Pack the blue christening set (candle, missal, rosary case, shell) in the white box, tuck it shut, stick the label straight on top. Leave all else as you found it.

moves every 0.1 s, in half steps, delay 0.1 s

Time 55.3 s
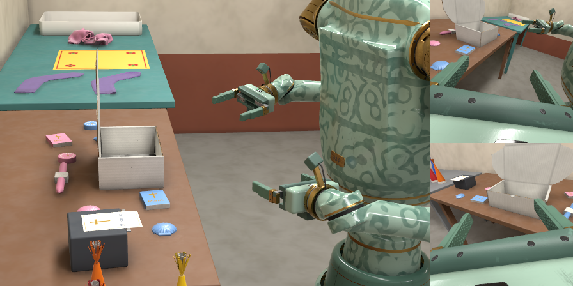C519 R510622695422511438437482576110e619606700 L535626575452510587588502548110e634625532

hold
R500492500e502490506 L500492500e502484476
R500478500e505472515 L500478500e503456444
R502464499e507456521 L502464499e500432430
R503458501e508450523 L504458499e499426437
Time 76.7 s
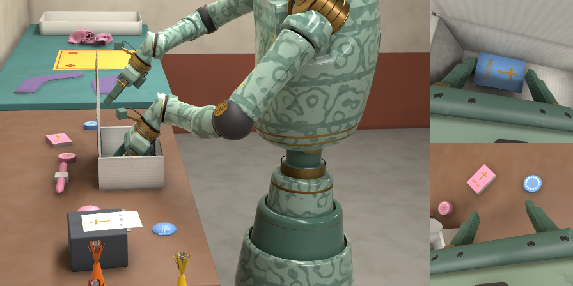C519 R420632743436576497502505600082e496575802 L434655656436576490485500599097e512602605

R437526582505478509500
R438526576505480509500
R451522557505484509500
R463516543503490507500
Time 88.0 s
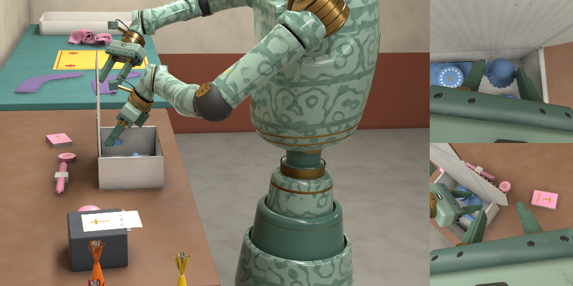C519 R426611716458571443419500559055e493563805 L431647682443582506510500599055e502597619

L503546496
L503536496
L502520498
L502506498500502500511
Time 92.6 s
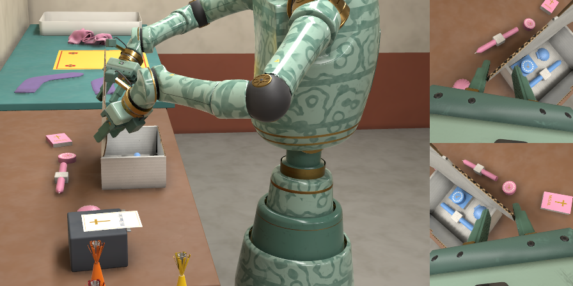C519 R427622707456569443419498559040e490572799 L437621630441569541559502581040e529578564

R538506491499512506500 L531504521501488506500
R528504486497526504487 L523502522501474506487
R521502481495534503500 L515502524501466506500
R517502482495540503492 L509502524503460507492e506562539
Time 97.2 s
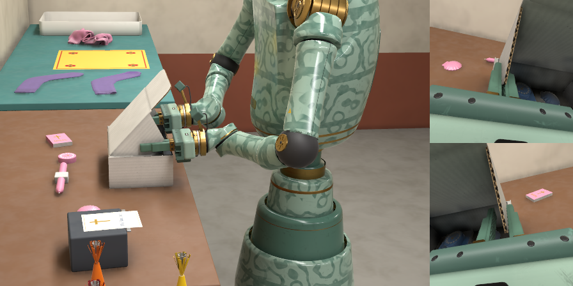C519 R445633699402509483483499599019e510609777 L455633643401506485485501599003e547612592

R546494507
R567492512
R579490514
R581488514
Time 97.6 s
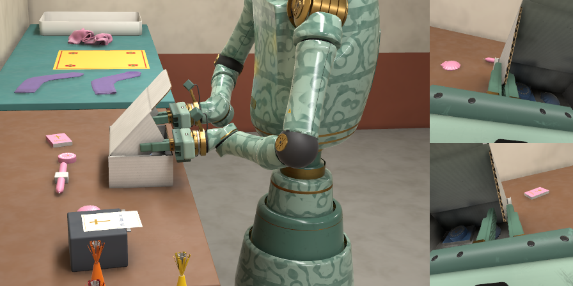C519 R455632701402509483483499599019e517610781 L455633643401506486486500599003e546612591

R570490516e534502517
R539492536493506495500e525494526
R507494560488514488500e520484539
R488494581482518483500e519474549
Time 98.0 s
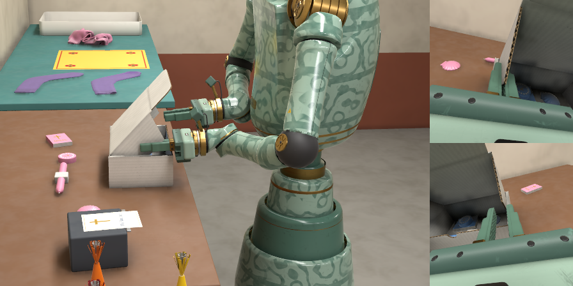C519 R467630707402512485486503599019e523608787 L455633643401506486486501599003e546612591

R485494585481520481500e514466553
R492494553486514488500e483470534
R497496520495506495500e450474511
Re436478497
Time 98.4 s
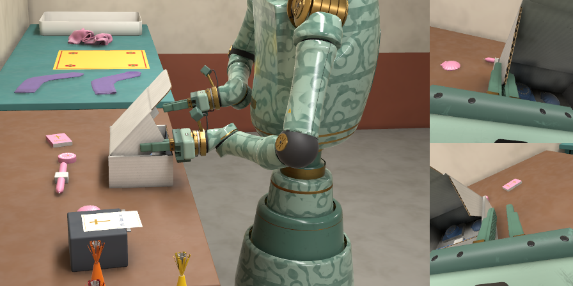C519 R465629720402521494497515599019e520602794 L455633643401506486486501599003e546612591

Re435478490
R498500500e435478488
Re438478485
Re440478481
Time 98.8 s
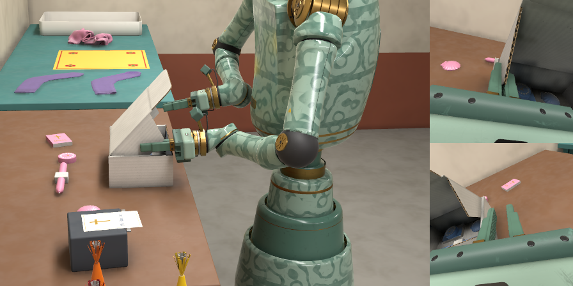C519 R465629721402521494497514599019e507597792 L455633643401506486486501599003e546612591

Re443476477
Re445476476
R495494507497504495540e456474485
R482482528488512488540e478468515
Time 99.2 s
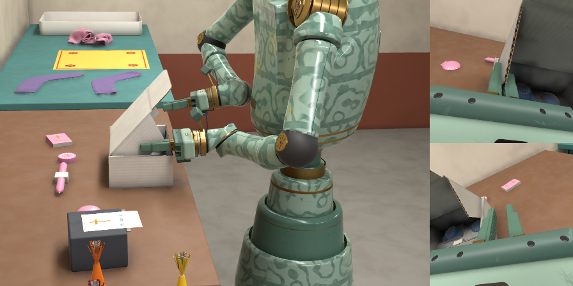C519 R465629721402521494497515599021e495592788 L455633643401506486486501599003e546612591

R468468540481520481538e495462536
R459454530479522477500e498464530
R452440511477522476500e489470517
R448434494477522476500e482480499
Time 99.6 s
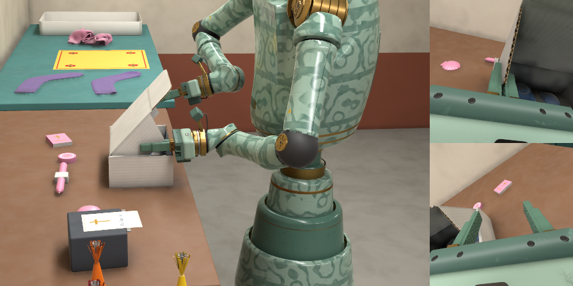C519 R458621727406535503513527595074e494584794 L455633643401506486486501599003e546612591

R445428488477522476500e478486487
R445428486479522477500e473490478
R446428484479522477500e466488471
R446430484477522478500e457476465
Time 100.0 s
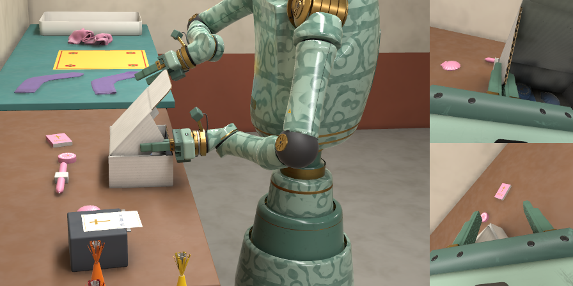C519 R446606724415552511534538586074e488581790 L455633643401506486486501599003e546612591

R446428482477522478500e453468463
R448430480477522476500e452464458
R457440474477522476500e450452456
R474452460477520476500e448430458
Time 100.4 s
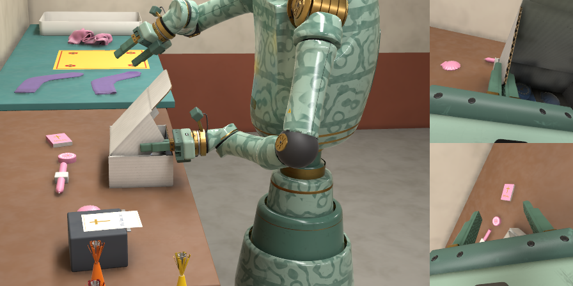C519 R435591720427567514554544572074e477573781 L455633643401506486486501599003e546612591

R494468447479520477500e450416456
R512486431477522476500e453414449
R526502419477522476500e462430440
R535508410477522476500
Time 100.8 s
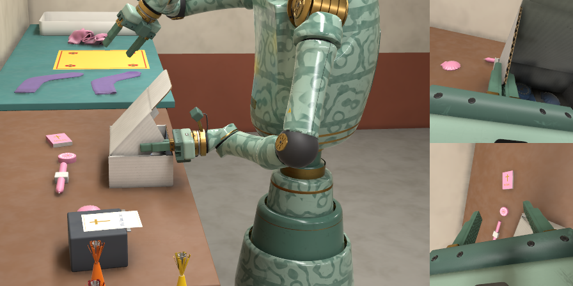C519 R433586710440579513570544557074e469560773 L455633643401506486486501599003e546612591

R540510407477520476500
R542514405477520476500
R542514405477520476500e489500426
R542514405477522478500e494510428
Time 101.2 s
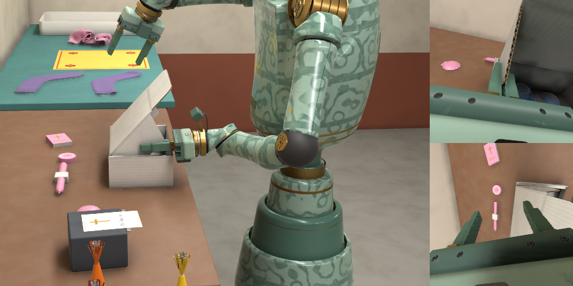C519 R442589688458590507586537535074e464552754 L455633643401506486486501599003e546612591

R540512409477520478500
R534510418479518481500
R525508439484512486500
R513506470491506493500
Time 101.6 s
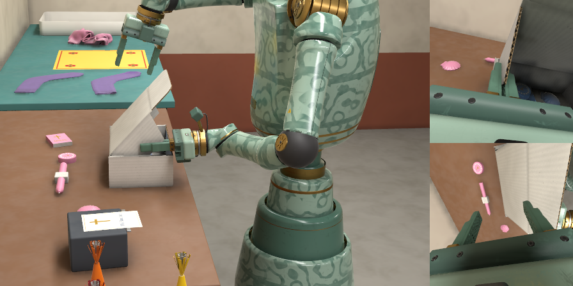C519 R450591670472596498595528517074e464553741 L455633643401506486486501599003e546612591

R503502492
hold
hold
R525514512500500502500
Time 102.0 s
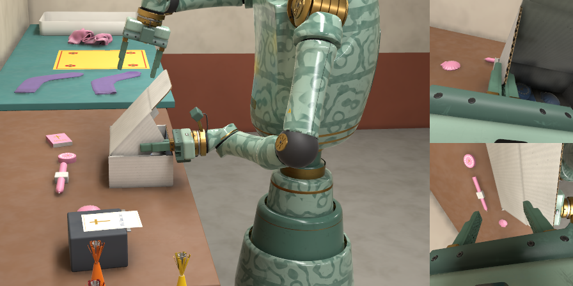C519 R451592668474597496595526515074e464554741 L455633643401506486486501599003e546612591

R547526521499502506500
R550532519e502520516
R541534510
R530542504
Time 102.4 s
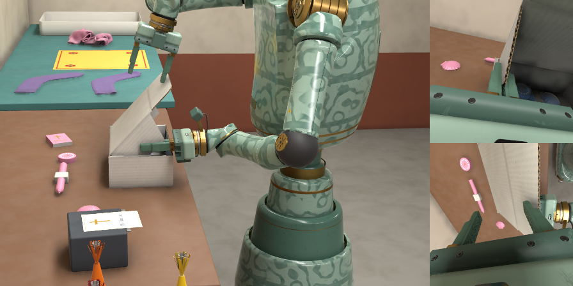C519 R458596671471596496595529514074e464556743 L455633643401506486486501599003e546612591

R520546503
R512552504
R500552502
R490550501
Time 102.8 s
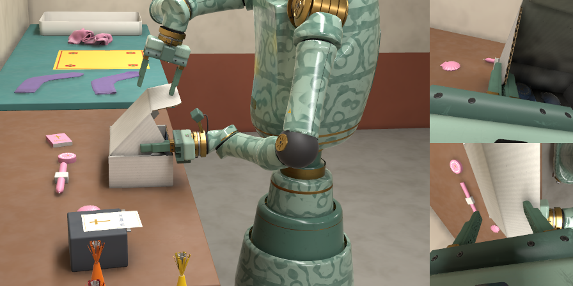C519 R463606671472596496595528514074e466564744 L455633643401505487487501599003e546612591

R482544499500500500497e514544502
R478536499e514540502
R476530497499500504493
R476524497
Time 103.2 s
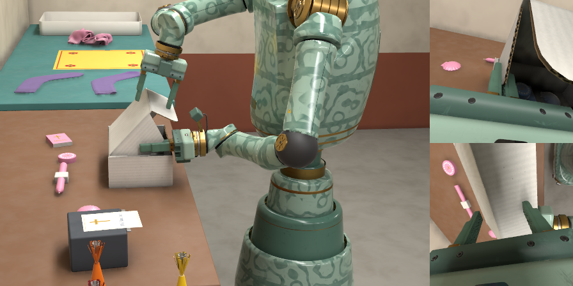C519 R460615671473596496595527514067e468572745 L455633643401506485485501599003e546613592

R478518497499502506489
R480512497498502512500
R482508497498500516487
R484506500497500518500
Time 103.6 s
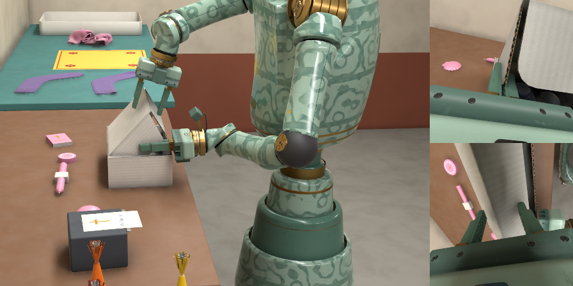C519 R457618670468595495594532513045e469575745 L454633643401506485485501599003e546613592

R486502500497500520487
R490502501499500518500
R494500501498500516500
R496500501499502510500
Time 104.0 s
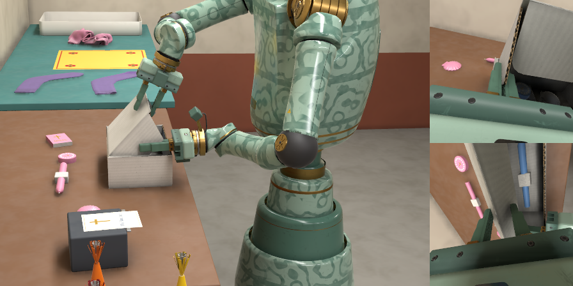C519 R455618670457590493589543513032e470576745 L454633643401506485485501599003e546613592

hold
hold
R496500499502500502493
hold
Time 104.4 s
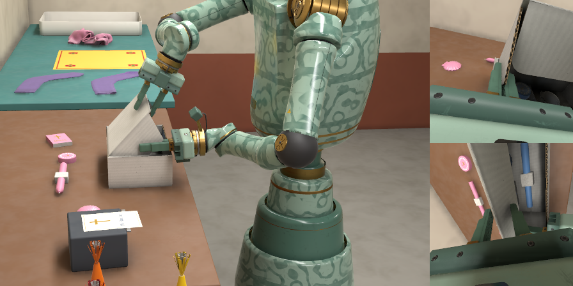C519 R455618670455589493588546512032e470576745 L454633643401506485485501599003e546613592

hold
hold
L502502502500502500511
hold
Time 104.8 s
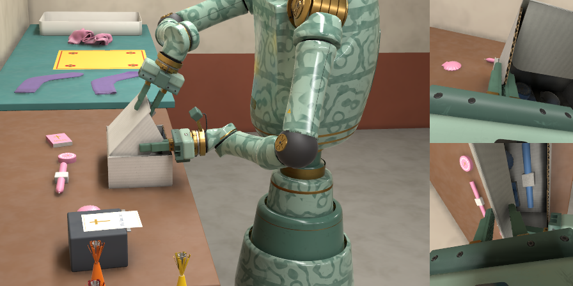C519 R455618670454589494588546513027e470576745 L455633643401506485485501599004e546613592

hold
hold
L504498501
L522498501
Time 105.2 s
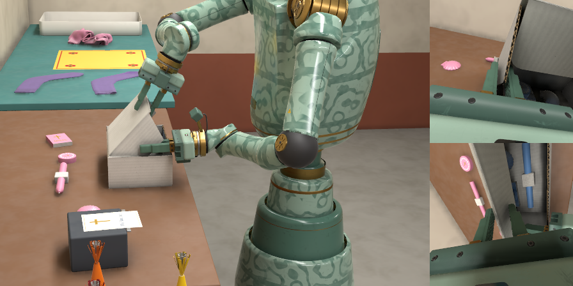C519 R455618670454589494588546513027e470576745 L455633643401506486486501599014e546613592

L544496504
L563492509
R500502500500500502500 L573490511e539500494
R506512503498500512500 L573492511e539500494
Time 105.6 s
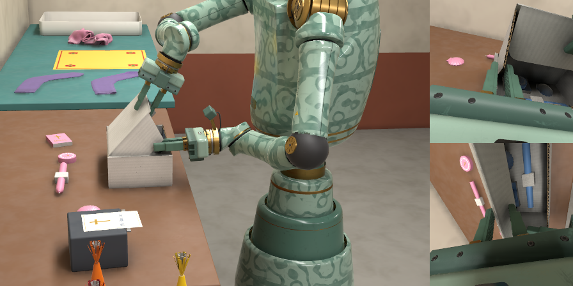C519 R455618670454588493587547513026e470576745 L467632645401506486486501599014e554613590

R514522504497500524500 L566488504502498500527e540498492
R518528505496500530500 L546468478508496501500
R518530503495500532500 L524444447514496500500
R518532503495500534500 L511434425520494501500
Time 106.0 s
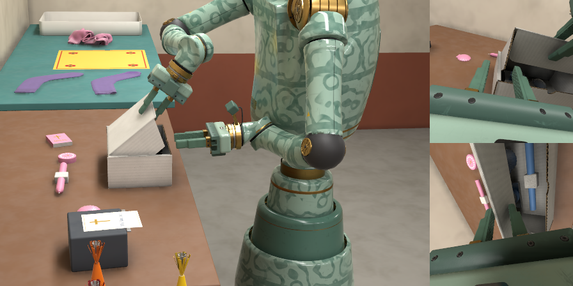C519 R458623671437577491576564511026e473582745 L478625641401507485484496599041e561609584

R518532503495500534500 L504436416524492502500
R516534502495500532500 L491458412528492502500
R514530502496500528500 L473482409532490503500
R514520502499500504500 L457506407534490503500e495454455
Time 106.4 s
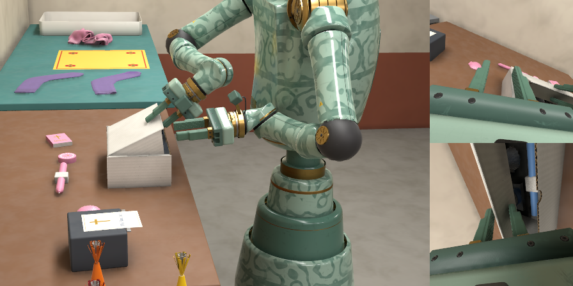C519 R461629671421560488559580508027e477589744 L476616622402509481479476595041e565598571

R514510502503500476500 L449524408536490503500e487460464
R512502502506500462500 L445530409536488501500
R512500502506500462508 L447530409536488501500
R514500502506500462500 L457528407536490501500
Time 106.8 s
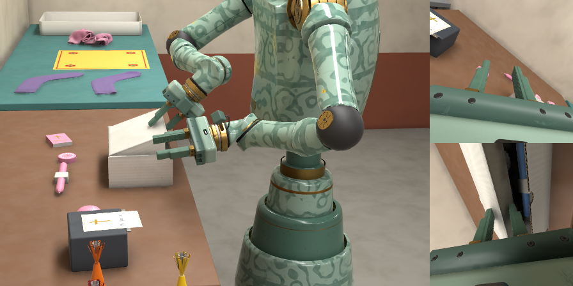C519 R463630672435575491575566511027e476588745 L464622603404513477474451583041e563591564

R516504502506500462523e490482503 L471524407536490501500
R516506502506500462500 L487518423536490499500
R518508503503502466523 L501510441536490499500
R524510503502502474500 L509504453536488501500
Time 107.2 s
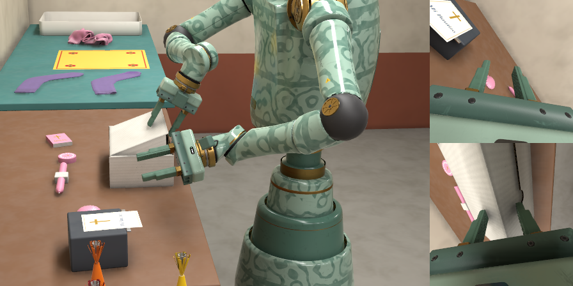C519 R467632672457590494589543513075e475585746 L461625586405518475469430565041e564584560

R524510503502500484500 L513502455536488501500
R518506503 L517502456536490501500
R508504501 L521500457536490501500
R502502500500500498500 L525498455536488501500
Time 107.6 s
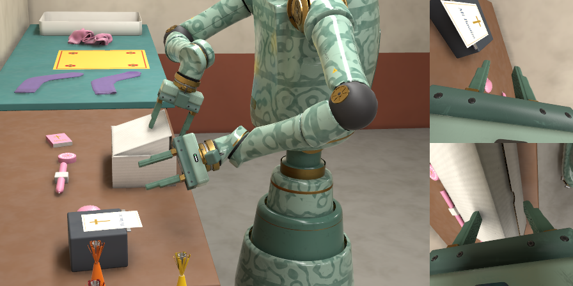C519 R470633672464593495592537513075e475585746 L464626577407524473467415541041e568577556

L527498455536488501500
L529498456536490501500
L528498458536490501500
L528496458536490501500
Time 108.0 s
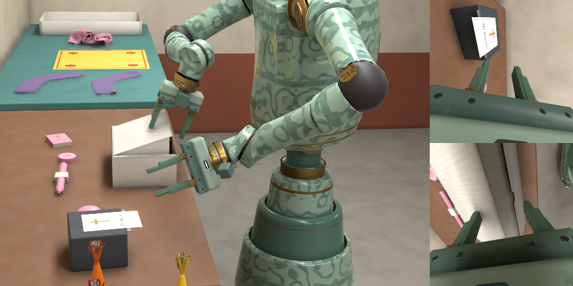C519 R470633672464593495592536513075e475585746 L470625567408530474466407514041e570565552

L526496459534490503500
L521498467526492502500
L514498476520494501500
L508498487
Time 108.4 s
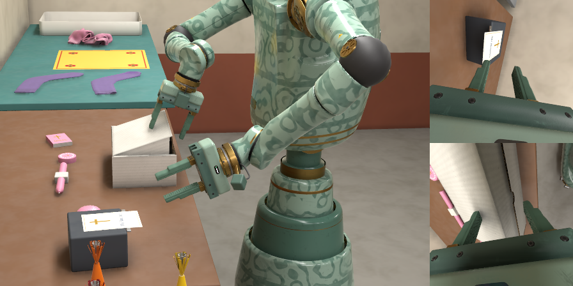C519 R470633672464593495592536513075e475585746 L474625560409534476467406493041e568554550

hold
L500500500500498500500
L500500500
L500498500500500500500
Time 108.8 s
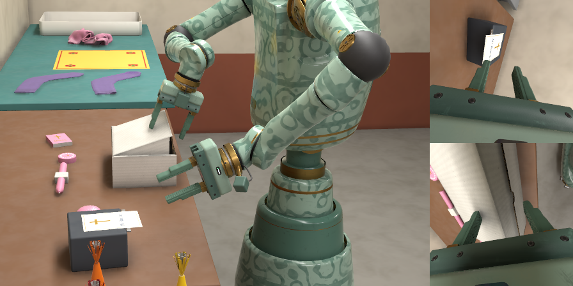C519 R470633672464593495592536513075e475585746 L475625560409534475467406491041e568553550

hold
R500502500 L500504500
R502510500500498500500 L490520499497500508500
R506518503500496500500 L477540495495500518500e519590521
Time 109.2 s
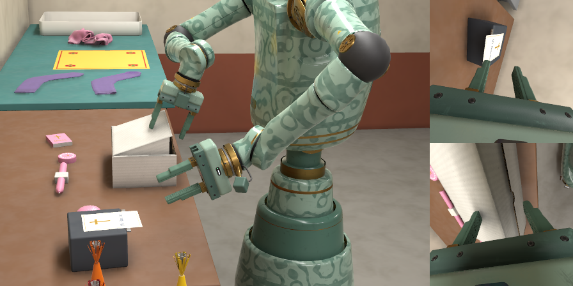C519 R470634673464593495592536514074e475585746 L474626560409532475469405492041e569557550

R506526503 L467554491494500525500
R506530501 L463556492494502527485
R504528501 L464548495495502519500
R502522500 L464530495
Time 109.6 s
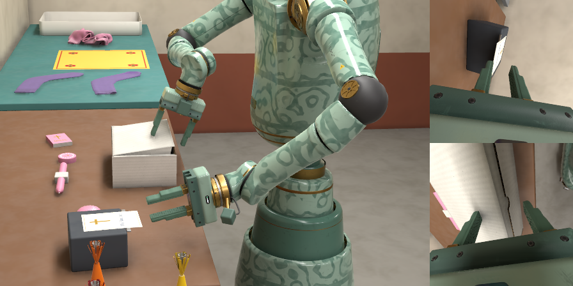C519 R471639673464593494592537515074e477588747 L466637557404515475485401496026e571580558

R502520502 L465514493500500502500
R502518502 L467508493
R500512502 L481504495
R500510502
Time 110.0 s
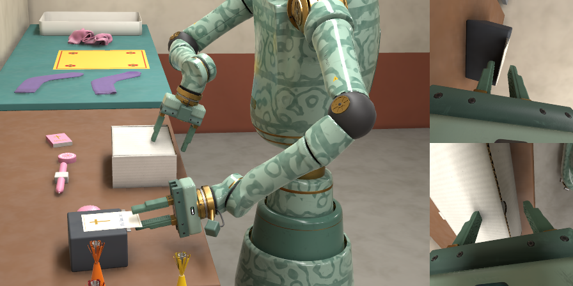C519 R471642673464593494592537515075e478590747 L460640556404514475486401496026e567585561

hold
L500500500
hold
L500500502500500500475
hold
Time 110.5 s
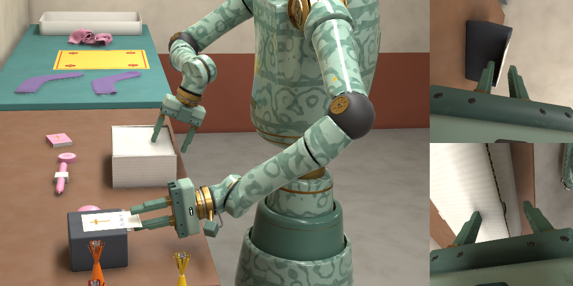C519 R471643673463593494592537515075e478590747 L460640556404514475486401496018e567585561

hold
L500504500
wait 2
L502500500
L508492501
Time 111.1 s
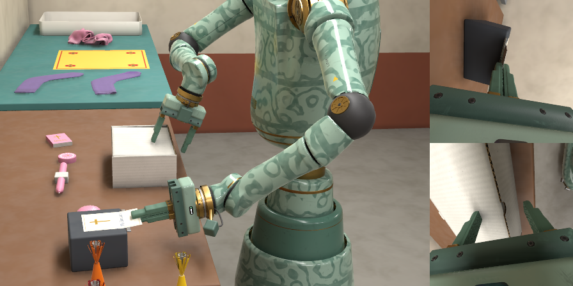C519 R471643673463593494592537515075e478590747 L460639556404513475487401496000e567585561

L516480504
L527468508
L529458506
L529456506
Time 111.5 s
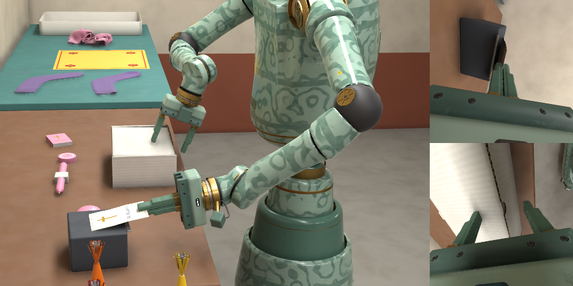C519 R471643673463593494592537515075e478590747 L465633557404515475486401496000e570577557

L529452508
L529446508
L519456505
L508478501
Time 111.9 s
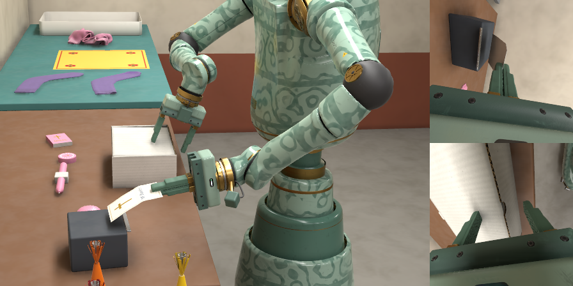C519 R471643673463593494592537515075e478590747 L471623559404515475486401496000e572565553

L500494500500498502500
hold
hold
R502486500493504493500 L498498528
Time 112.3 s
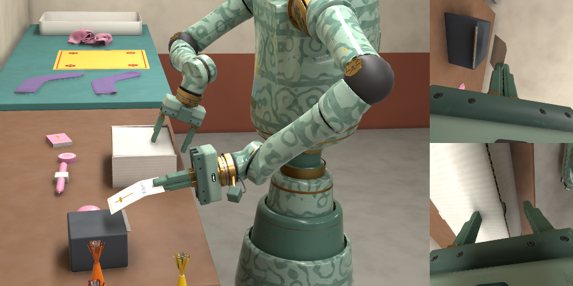C519 R471643673463593494592537515075e478590747 L471622559404514474487401496000e572565552

R502468498483506489500 L495498560500502500500
R498448498475508488500 L493496586
R494442501472510486500 L491494600500504500500e499554520
R482448512470510485500 L492496608
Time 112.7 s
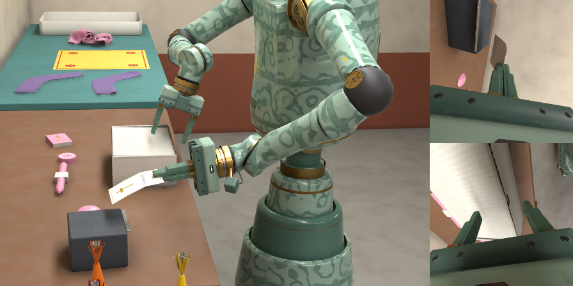C519 R471633673471594481595531504074e477588754 L469622575404514476486401496000e573574556

R468462524468510485500 L490496610500504500500
R457476534468512485500 L490494612500504500500
R450484539468512485460 L492494612500504498500
R447486541468510485460 L492496610500504498500e482574552
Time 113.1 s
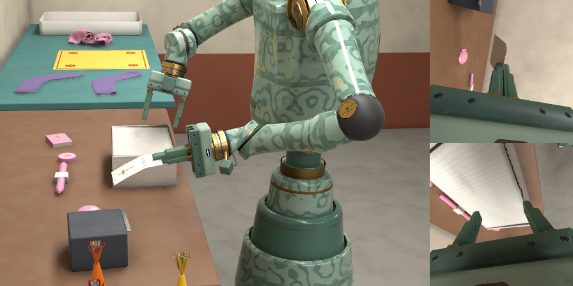C519 R463627679479590462598519490057e480586771 L467621599404515477485401497000e572590565

R446486540468510485460 L492496608500504500500e477570557
R447486541468510485466 L490496608500504500500e476570565
R450486539470510487500 L490496610500504500500e477566573
R461488533477508491500 L492496608500504500500e474560577
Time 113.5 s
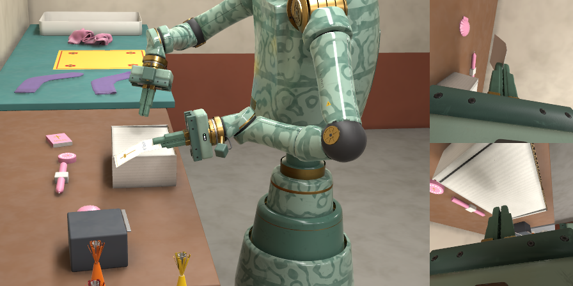C519 R451624687485581443598505480000e487584785 L465621622403516480484401497000e567606579

R472490522483506493500 L492494608e474556581
R486494512490504497500 L492496608502504500500
L492496608
R500500500 L492496610500504500500
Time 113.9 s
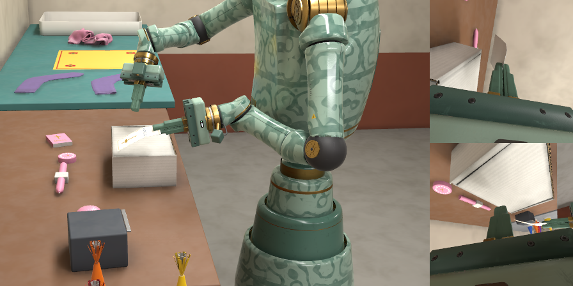C519 R447623690485577437597500477000e489583789 L463620645403516481484401497000e561617598

L492496610500504498500e469528588
L492496606500504498500
L493500600500504500500
L495516574500504500500
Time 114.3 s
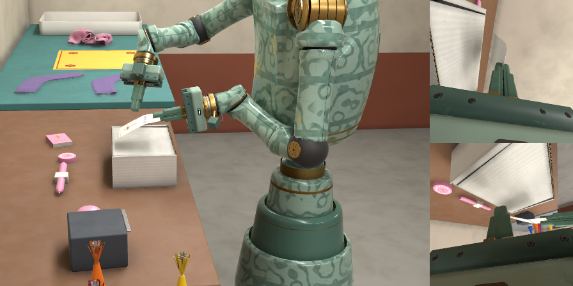C519 R447623690485577437597500477000e489584789 L461620667403517483483401498000e555621617

R501502496 L499534548
R500510476 L501544520
R497518453 L503548507
R494526432 L504542501
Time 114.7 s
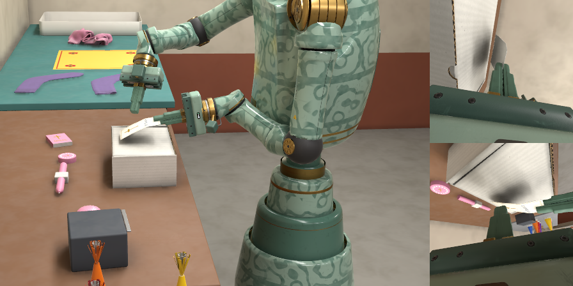C519 R447625685485577437597500477000e487586785 L461629674403517484483401498000e555622622

R491530424 L504532499
R493532434
R497528453 L502506498
R498526473 L502500500
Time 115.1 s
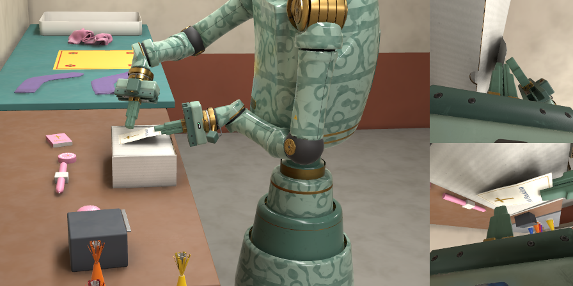C519 R445632672486577437597500477000e484591772 L462633674403517484483401498000e555622622

R500528488
R500528498
R500524500
R500514500 L500494500
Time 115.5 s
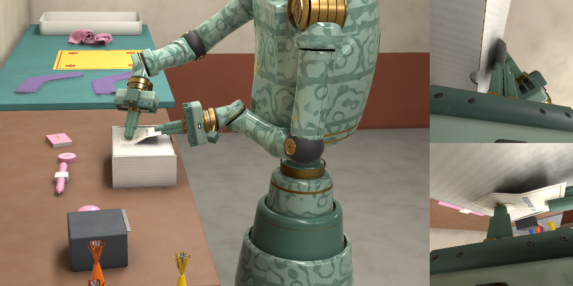C519 R445637670485576437597500477000e485593770 L462633674403517484483402497000e555622622

L498490500500500500512e492500497
L500488500
L502492500500502500500
L512494498500506500500
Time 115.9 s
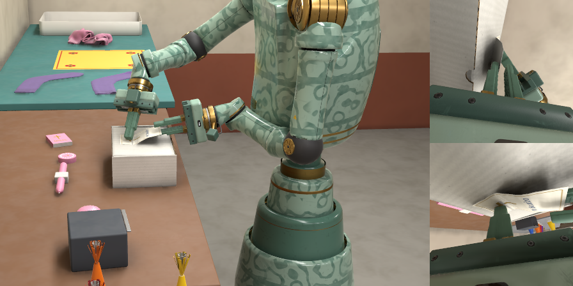C519 R445637670485576437597500477000e485593770 L462631674403518485483402497012e554622621

L525494492500512500500
L538494475500522498500
L543492456501528496500
L536492433499530494500
